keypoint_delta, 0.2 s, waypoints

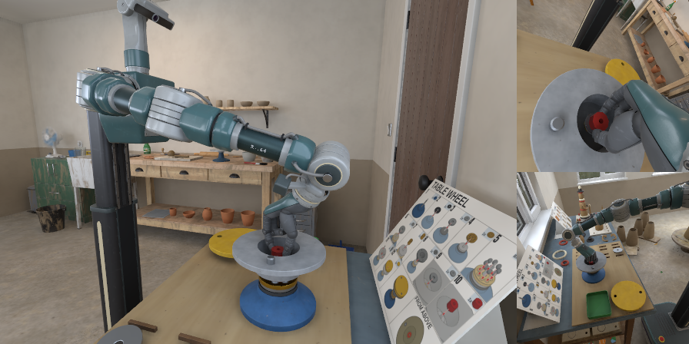R 46 259 523, -1 100 -1, -65 0 76, 13, tips 12 28 124, 15 66 125, 7 45 63, -10 43 56, -22 42 51. Base. Camera 400, 0 17 99, 100 -1 0

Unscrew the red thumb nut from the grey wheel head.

R499500500491500509510500491t501504498i502497499m500500500r500499500l501499501 B500500500
